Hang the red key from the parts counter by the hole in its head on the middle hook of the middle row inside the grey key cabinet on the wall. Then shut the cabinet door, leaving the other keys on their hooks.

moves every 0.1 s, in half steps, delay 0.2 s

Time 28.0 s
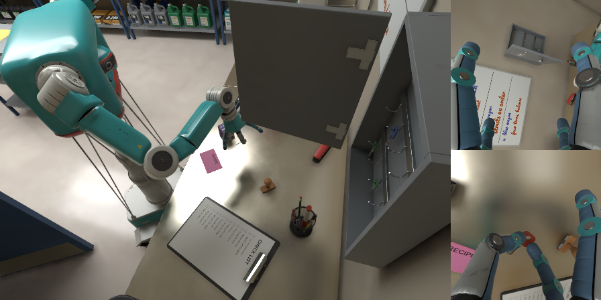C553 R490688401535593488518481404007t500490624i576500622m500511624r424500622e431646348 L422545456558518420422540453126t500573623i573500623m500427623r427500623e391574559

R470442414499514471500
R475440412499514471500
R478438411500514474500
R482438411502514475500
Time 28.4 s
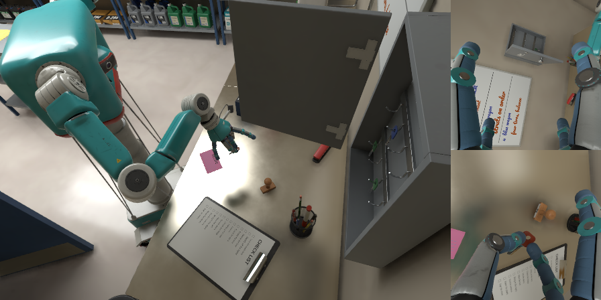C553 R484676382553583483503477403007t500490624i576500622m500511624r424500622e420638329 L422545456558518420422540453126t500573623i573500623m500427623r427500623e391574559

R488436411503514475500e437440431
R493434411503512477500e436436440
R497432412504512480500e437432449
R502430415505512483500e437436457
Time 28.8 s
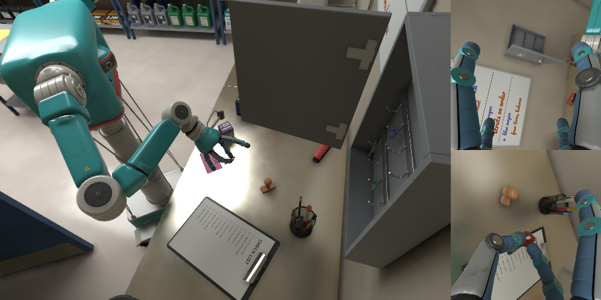C553 R482662363566572478490480403007t500490624i576500622m500511624r424500622e407624314 L422545456558518420422540453126t500573623i573500623m500427623r427500623e391574559

R511426418507512483500
R517424421506512485500
R523424423508510486500
R530422426508510486500
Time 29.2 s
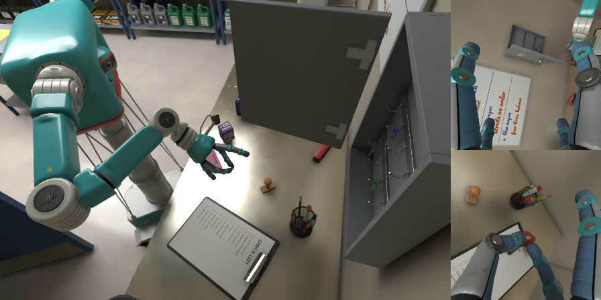C553 R484646345572565476480487403007t500490624i576500622m500511624r424500622e394613307 L422545456558518420422540453126t500573623i573500623m500427623r427500623e391574559

R536420433509510484500
R540420438507510483500
R547422443507510481500
R553420448506510479500
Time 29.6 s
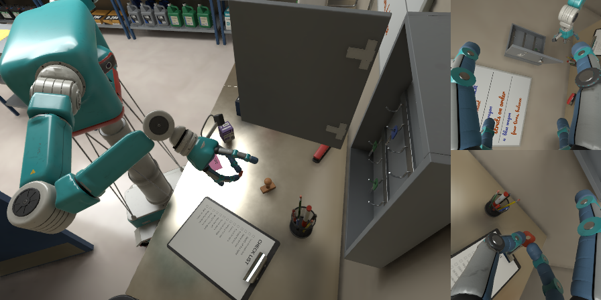C553 R492629330577558475472496404007t500490624i576500622m500511624r424500622e390612305 L422545456558518420422540453126t500573623i573500623m500427623r427500623e391574559

R559420455506508479500
R563420463507508477500
R567422469506508474500
R569422474506508474500
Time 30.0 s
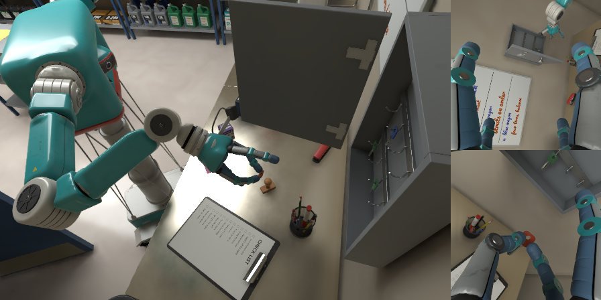C553 R505612320584547473466506406007t500490624i576500622m500511624r424500622e396609307 L422545456558518420422540453126t500573623i573500623m500427623r427500623e391574559

R573424480507506473500
R574426487505504472500
R567432495504504474500
R558440500505504476500
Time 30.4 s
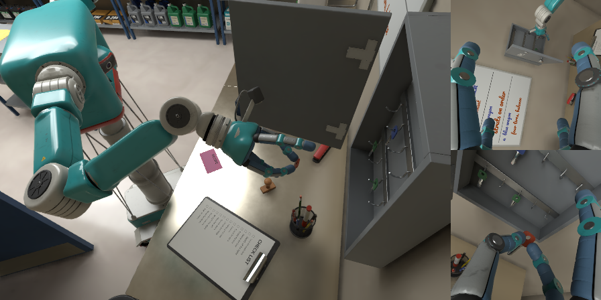C553 R521595315590530470464517408007t500490624i576500622m500511624r424500622e407601310 L422545456558518420422540452126t500573623i573500623m500427623r427500623e391574559

R543456505503502482500
R528472505503500488500
R512484503
hold
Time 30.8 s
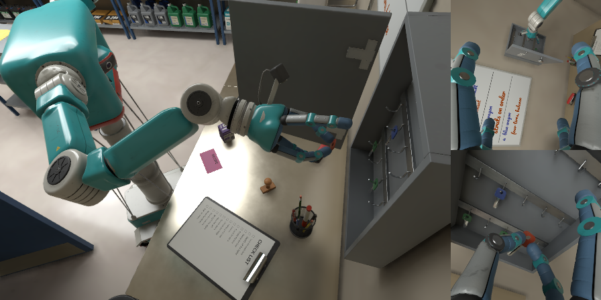C553 R531585316593519469465525410007t500490624i576500622m500511624r424500622e415600315 L422545456558518420422540452126t500573623i573500623m500427623r427500623e391574559

R498498499499500497500
hold
R498498499500500500500
hold
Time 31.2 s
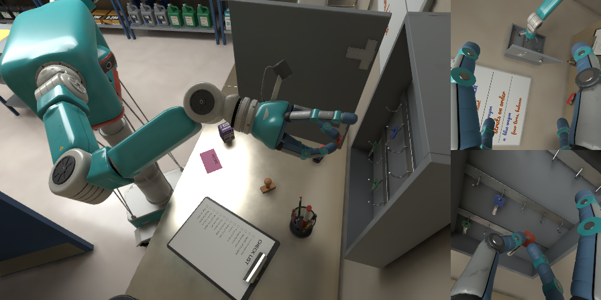C553 R531584315594517469465525410007t500490624i576500622m500511624r424500622e416601315 L422545456558518420422540453126t500573623i573500623m500427623r427500623e391574559

hold
R512500498
R529504497
R547508495
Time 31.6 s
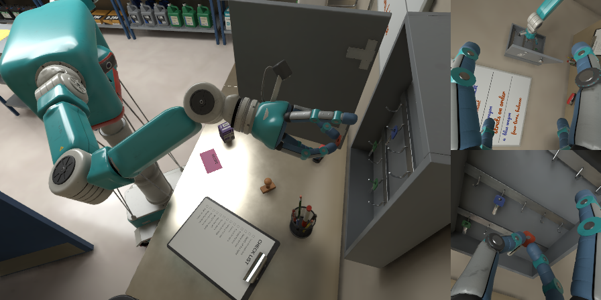C553 R532584315593517469465525410007t500490624i576500622m500511624r424500622e417601316 L422545456558518420422540453126t500573623i573500623m500427623r427500623e391574559

R556508495
R549506496
R533504498
R516500498
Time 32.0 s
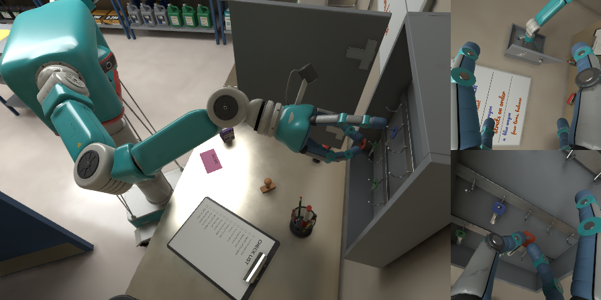C553 R543586314593518469465525410007t500490624i576500622m500511624r424500622e427604322 L422545456558518420422540452126t500573623i573500623m500427623r427500623e391574559

hold
hold
hold
R503494497
R511492494
